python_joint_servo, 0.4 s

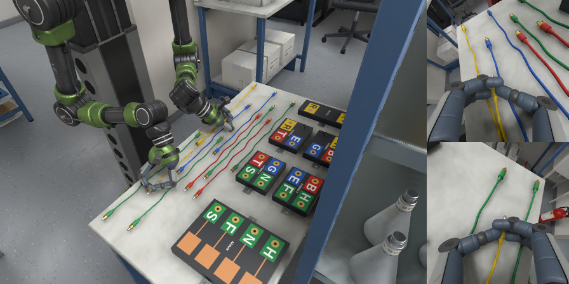R joints -13 -23 129 158 73 -35, 379 -291 4, 8 -68 -73, -84 -44 32, 0, tips 0 -3 124, 12 1 126, -12 16 129. L joints -48 -7 114 138 94 -9, 376 115 6, 7 76 -65, 85 -39 -36, 0, tips 0 4 126, 12 0 128, -12 -16 130. Torso joints 626. Base. Camera 878 -567 689, -48 55 -69, 79 61 -7
right.servo_j([-0.221, -0.396, 2.259, 2.752, 1.279, -0.614])
right.gripper.move(0.000)
right.move_thumb(0.000, -0.003, 0.124)
right.move_index(0.012, 0.001, 0.126)
right.move_middle(-0.012, 0.016, 0.129)
left.servo_j([-0.843, -0.119, 1.987, 2.409, 1.638, -0.164])
left.gripper.move(0.000)
left.move_thumb(0.000, 0.004, 0.126)
left.move_index(0.012, 0.000, 0.128)
left.move_middle(-0.012, -0.016, 0.130)
torso.move(0.626)
base.move(0.000, 0.000, 0.000)

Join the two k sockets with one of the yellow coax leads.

right.servo_j([-0.234, -0.379, 2.292, 2.751, 1.327, -0.600])
right.move_thumb(0.000, 0.008, 0.117)
right.move_index(0.012, -0.007, 0.120)
right.move_middle(-0.012, -0.004, 0.119)
left.servo_j([-0.837, -0.117, 2.015, 2.402, 1.656, -0.165])
left.move_thumb(0.000, -0.011, 0.113)
left.move_index(0.012, 0.011, 0.120)
left.move_middle(-0.012, 0.002, 0.121)
